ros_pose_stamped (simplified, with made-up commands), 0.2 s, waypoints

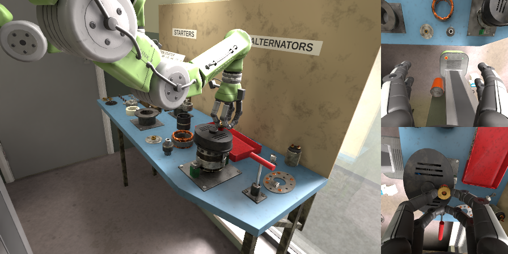R 568 -68 190, 0 0 -100, 99 12 0, 20, tips 18 -18 146, 18 18 146, -18 6 142, -18 -6 142. L 355 158 299, 0 0 -100, 0 -100 0, 126, tips 18 74 147, 18 -74 147, -18 -74 147, -18 74 147. Base. Camera 68 -541 500, 54 72 -43, 81 -58 4
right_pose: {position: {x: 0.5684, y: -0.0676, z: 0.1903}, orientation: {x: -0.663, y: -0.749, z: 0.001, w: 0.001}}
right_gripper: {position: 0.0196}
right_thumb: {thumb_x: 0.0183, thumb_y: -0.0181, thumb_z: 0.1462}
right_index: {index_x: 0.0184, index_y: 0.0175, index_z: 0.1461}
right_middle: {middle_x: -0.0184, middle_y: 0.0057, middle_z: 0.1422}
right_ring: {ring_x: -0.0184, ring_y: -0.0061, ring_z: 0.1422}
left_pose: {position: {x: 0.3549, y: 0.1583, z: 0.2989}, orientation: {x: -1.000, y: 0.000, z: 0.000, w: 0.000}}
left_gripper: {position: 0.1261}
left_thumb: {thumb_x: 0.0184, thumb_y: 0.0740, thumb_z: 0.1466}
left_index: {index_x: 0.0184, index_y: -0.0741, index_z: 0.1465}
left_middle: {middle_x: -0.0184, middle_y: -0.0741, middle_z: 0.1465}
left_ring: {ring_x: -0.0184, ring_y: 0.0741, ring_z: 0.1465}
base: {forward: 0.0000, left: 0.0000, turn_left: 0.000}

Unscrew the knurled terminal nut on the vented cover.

right_pose: {position: {x: 0.5764, y: -0.0638, z: 0.1904}, orientation: {x: -0.454, y: -0.891, z: -0.002, w: -0.002}}
right_gripper: {position: 0.0047}
right_thumb: {thumb_x: 0.0182, thumb_y: -0.0029, thumb_z: 0.1402}
right_index: {index_x: 0.0184, index_y: -0.0029, index_z: 0.1376}
right_middle: {middle_x: -0.0184, middle_y: -0.0030, middle_z: 0.1385}
right_ring: {ring_x: -0.0184, ring_y: 0.0015, ring_z: 0.1383}
left_pose: {position: {x: 0.3551, y: 0.1586, z: 0.2987}, orientation: {x: -1.000, y: 0.000, z: 0.001, w: 0.000}}
base: {forward: 0.0000, left: 0.0001, turn_left: 0.000}
